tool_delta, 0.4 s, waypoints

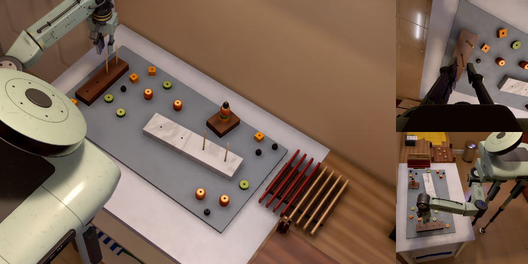R -220 1482 1340, 0 100 0, 96 0 -27, 21. Base. Camera 1649, 5 82 56, 100 -6 0

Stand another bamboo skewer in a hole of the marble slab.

R499500570500500500500 B500500500
